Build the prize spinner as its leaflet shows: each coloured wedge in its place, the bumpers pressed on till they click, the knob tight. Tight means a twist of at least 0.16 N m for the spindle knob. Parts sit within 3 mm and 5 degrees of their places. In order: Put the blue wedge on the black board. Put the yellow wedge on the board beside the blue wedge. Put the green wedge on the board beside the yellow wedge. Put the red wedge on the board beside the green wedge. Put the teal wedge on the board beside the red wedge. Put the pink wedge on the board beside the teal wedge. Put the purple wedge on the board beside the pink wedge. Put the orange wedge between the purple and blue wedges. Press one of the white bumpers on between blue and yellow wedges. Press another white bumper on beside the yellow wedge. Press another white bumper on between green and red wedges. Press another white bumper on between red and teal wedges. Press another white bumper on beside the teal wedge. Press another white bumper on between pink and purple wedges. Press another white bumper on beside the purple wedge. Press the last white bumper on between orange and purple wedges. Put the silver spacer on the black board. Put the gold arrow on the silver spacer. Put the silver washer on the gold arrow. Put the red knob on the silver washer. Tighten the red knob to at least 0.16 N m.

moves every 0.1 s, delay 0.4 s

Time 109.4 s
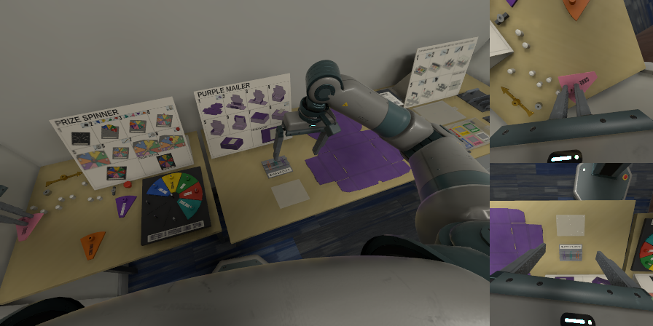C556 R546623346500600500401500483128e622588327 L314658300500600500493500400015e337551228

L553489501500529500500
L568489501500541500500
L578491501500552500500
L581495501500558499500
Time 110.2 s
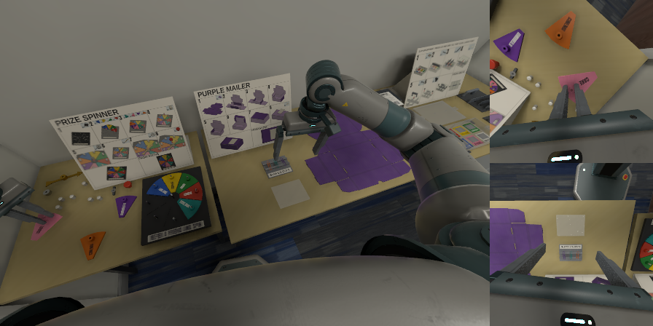C556 R546623346500600500401500483128e622588328 L337655301499600500447500415015e337550224

L570498501500561499500
L570499501500561500500
L570499501500561500500
L570499501500561500500e506509547
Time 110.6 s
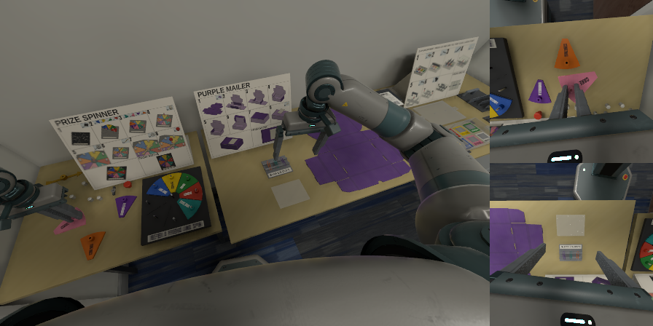C556 R546623346500600500401500483128e622588328 L361654302500600500405500469015e337550228

L572499501500561499500e509509553
L574499501500561499500e513509561
L577499501500561499500e520512570
L580499501500560500500e526513578
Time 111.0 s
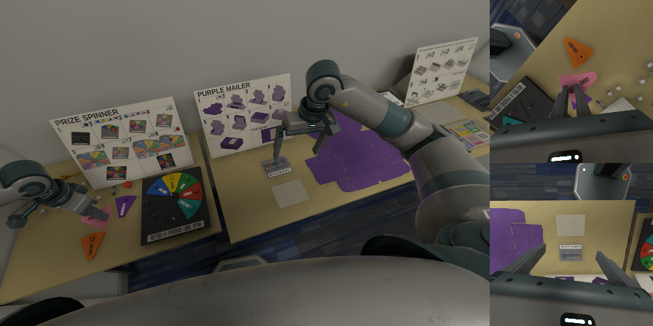C556 R546622346500600500401500483128e622588328 L384654303500600500407500537015e338552238

L583500501500557500500e535515585
L581502501500551500500e543516586
L570504500500537499500
L555505500500523499500
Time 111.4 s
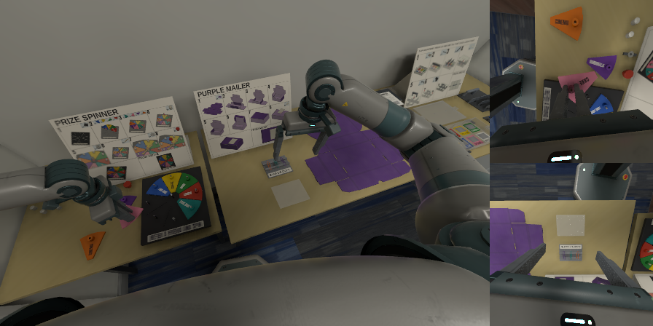C556 R546622346500600500401500483128e622588328 L408654303500600500453500588015e341555256

L534503499500511499500
hold
hold
hold
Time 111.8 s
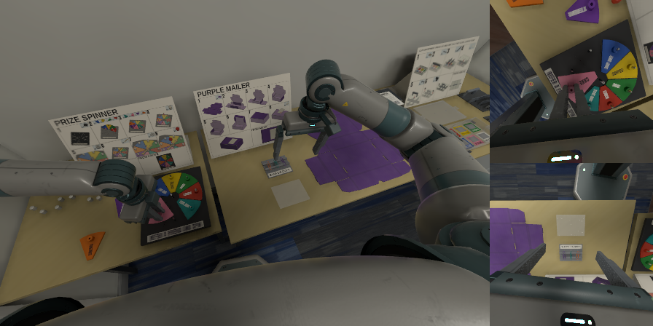C556 R546622346500600500401500483128e622588327 L432655304500600500505500600015e353560283

hold
hold
hold
L500500499
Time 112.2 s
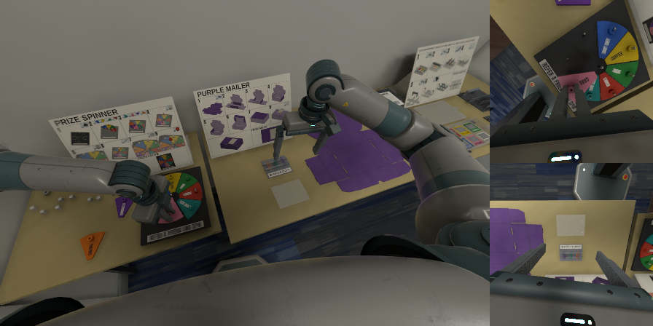C556 R546622346500600500401500483128e622588327 L439656304500600500511500599015e359563291

L499500499
hold
L499500499
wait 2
L500506499500500501500
L500512499
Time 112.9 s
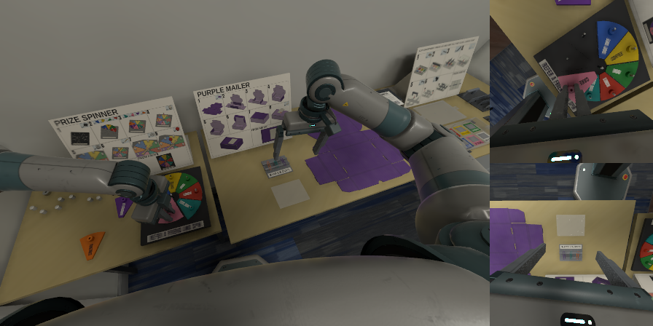C556 R546622346500600500401500483128e622588327 L438656304501600500511500599015e358563291

L500516499
L500516499
L500516499
L500517499
L500518498
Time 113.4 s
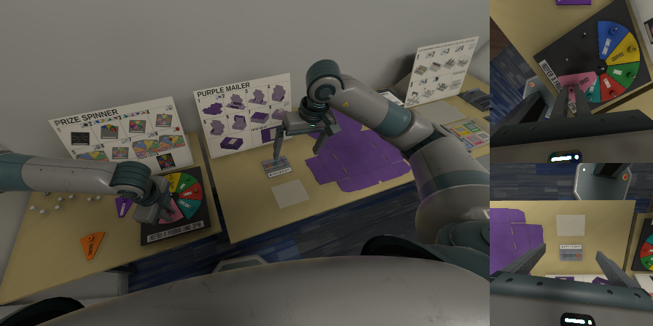C556 R546622346500600500401500483128e622588327 L438658304500600500511500599015e359564291

L500517499
L500513498
hold
hold
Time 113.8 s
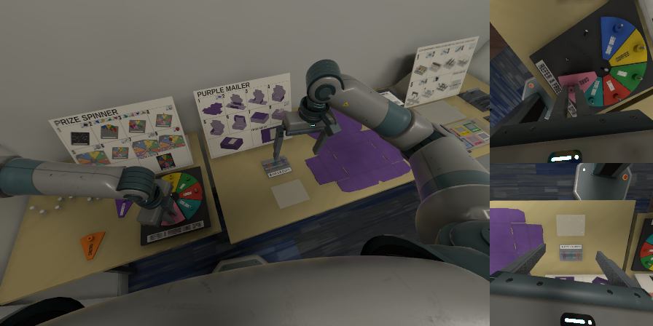C556 R546622346500600500401500483128e622588327 L438664304500600500511500599015e360568291

hold
L500500499500500500518
hold
hold
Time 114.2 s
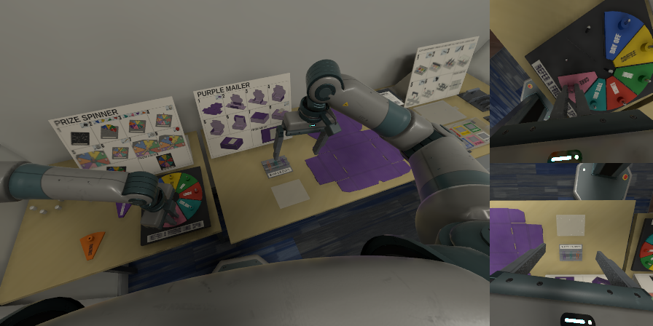C556 R546622346500600500401500483128e622588327 L438668304500600500511500599015e360571290

hold
L500497499
L499486499
L496472501
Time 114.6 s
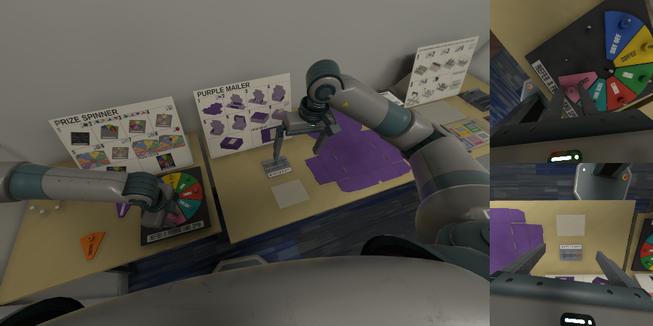C556 R546622346500600500401500483128e622588327 L438668304500600500511500599034e360571290

L479463507500502500505e482466487
L458462515500503500500e471456471
L438472522500505500497
L426484527500506500500
L420494529500507500500
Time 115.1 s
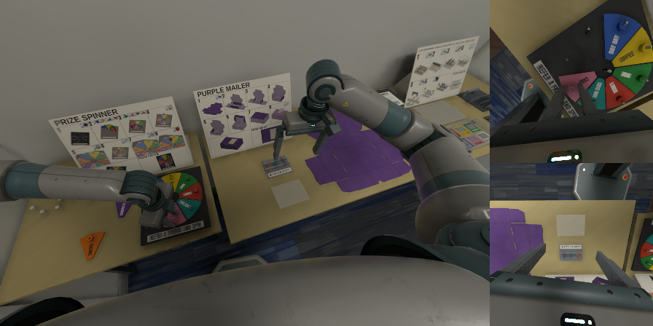C556 R546622346500600500401500483128e622588327 L438665304500600500511500599033e360569290

L418499530500507500500
L419503529500506500500
L423506528500506500500
L435509523e493495482
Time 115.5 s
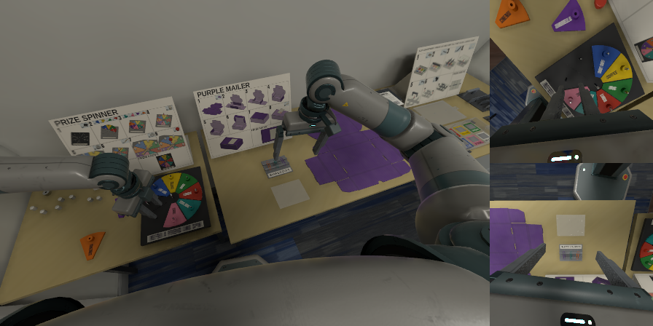C556 R546623346500600500401500483128e622588327 L421655310500600500516500599036e349556278

L449509518501503501500
L469506511
hold
hold
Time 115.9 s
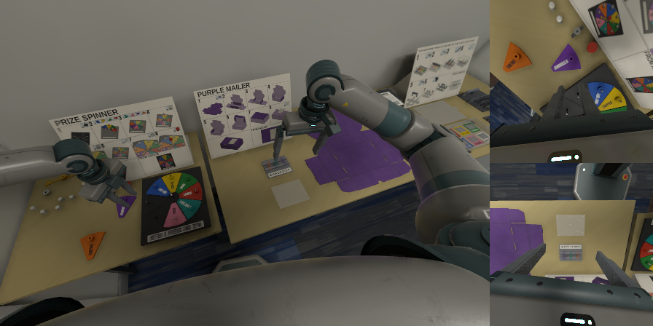C556 R546622346500600500401500483128e622588327 L395656320501600499523501597036e343552264

hold
hold
L501500499500500500500
L501502499
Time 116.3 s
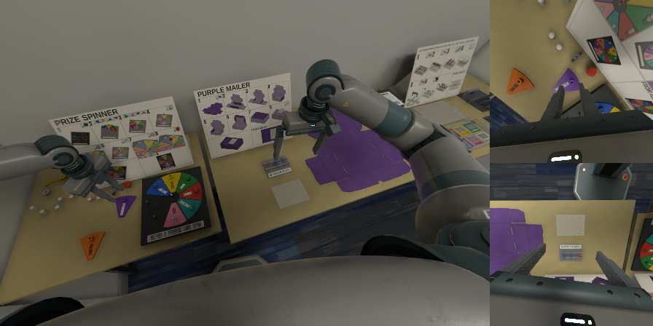C556 R546622346500600500401500483128e622588327 L382659325500600500525500597036e342551261

L501511499
L501521499
L501530499
L501533499500500500489
L501528500
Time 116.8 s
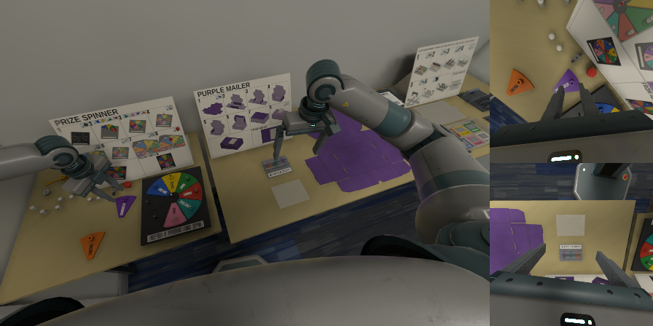C556 R546622346500600500401500483128e622588327 L382659325500600500525500597036e342551261

L501521499
L500512499
hold
hold
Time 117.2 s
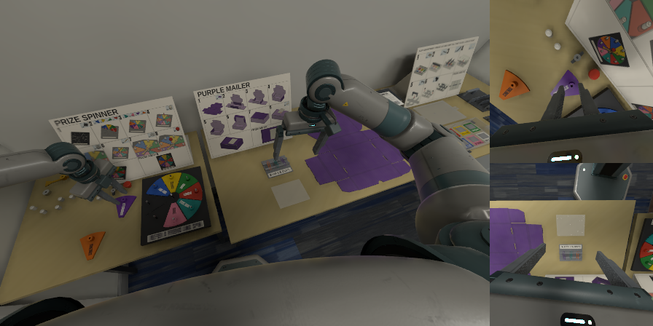C556 R546622346500600500401500483128e622588327 L382667325500600499525500597024e343555264

L501501499500500500475
hold
hold
hold
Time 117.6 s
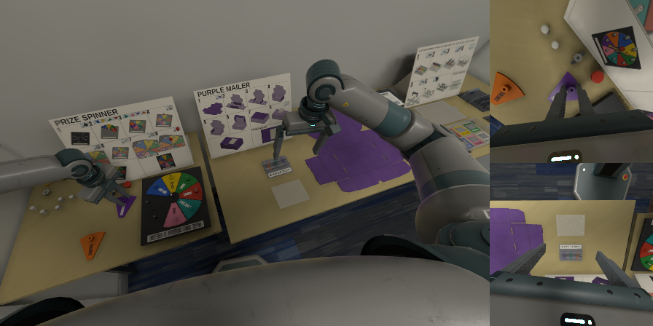C556 R546622346500600500401500483128e622588327 L382673325500600500525500597025e344557265

L500498499
L500485499e499491500
L501469498
L506457497
L511456494
L510468494
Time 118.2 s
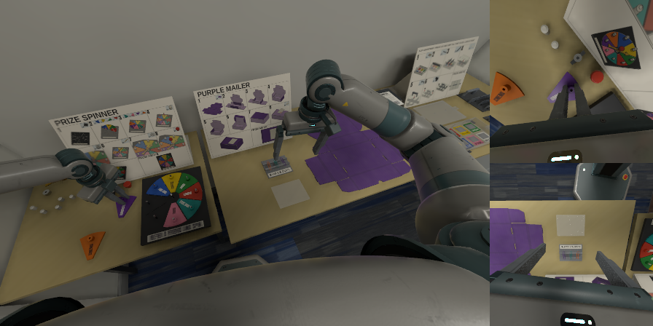C556 R546622346500600500401500483128e622588327 L382673325500600500525500597015e344557265

hold
hold
L501498500
hold
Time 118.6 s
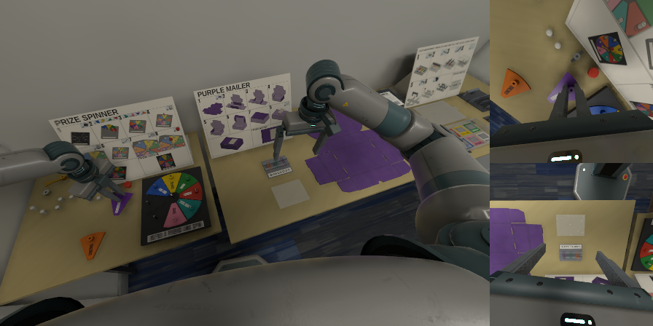C556 R546622346500600500401500483128e622588327 L383662324500600500525500597015e343552262

hold
hold
hold
L502498499
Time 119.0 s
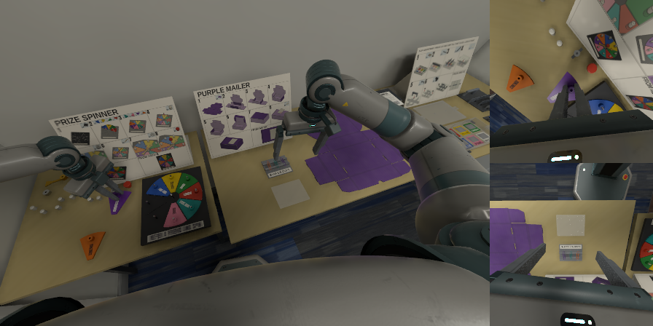C556 R546622346500600500401500483128e622588327 L384658323500600499525500597015e342551261

hold
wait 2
L510496494500485500500
L519494489500469500500
L527492485500454501500
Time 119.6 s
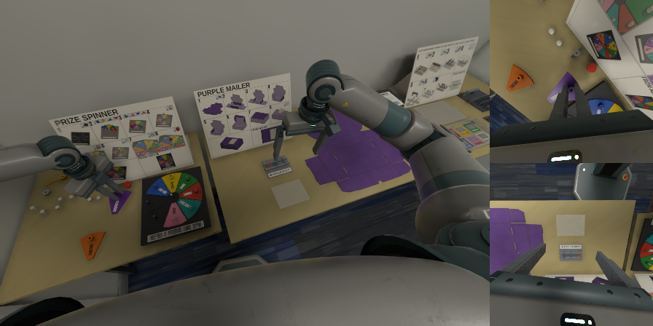C556 R546622346500600500401500483128e622588327 L385658324500600500525500597015e342551261

L529492485500446501500e501503504
L529492485500442501500e502504506
L527494486500440500500e503505507
L526496486500440500500e503507507
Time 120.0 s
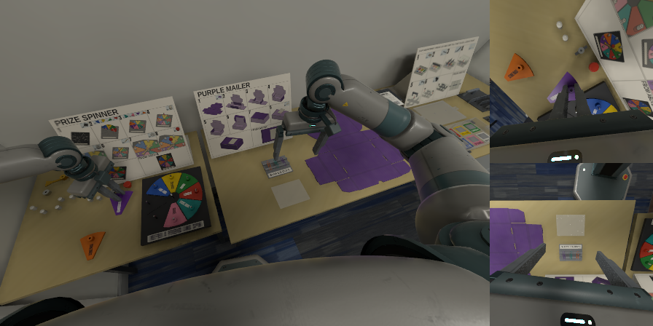C556 R546622346500600500401500483128e622588327 L388657322500600500506500600015e342551261

L525497487500440500500e503506508
L525497486500440500500
L525498486500440500500
L525499486500440500500
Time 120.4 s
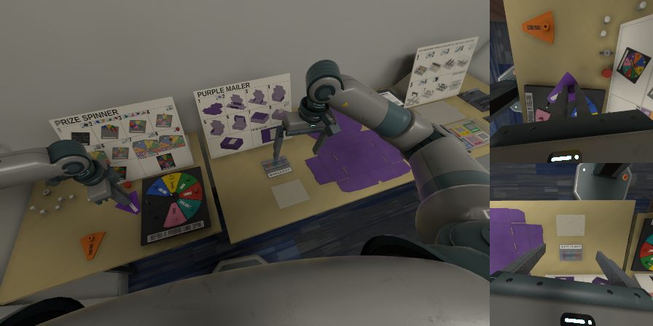C556 R546623346500600500401500483128e622588327 L397655317499600500445500583015e342553262

L527501486500440499500
L528502486500440499500e506513511
L529503485500441499500
L530503484500447500500
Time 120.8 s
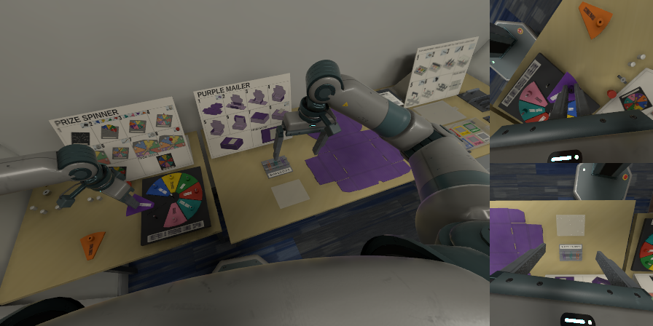C556 R546623346500600500401500483128e622588327 L405654313499600500405499531015e343555264

L529504484500456500500
L521503488500471500500
L512501493
hold
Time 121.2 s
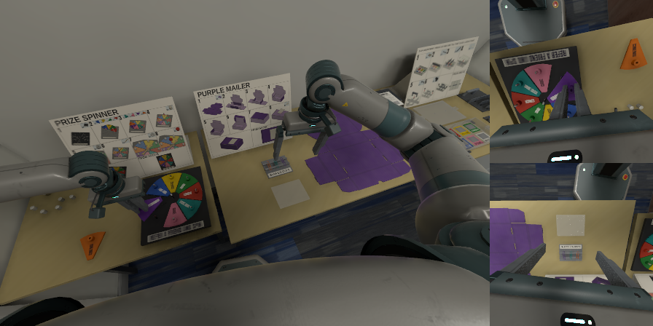C556 R546623346500600500401500483128e622588327 L414655309500600500406500465015e345560267

hold
hold
hold
L501506501
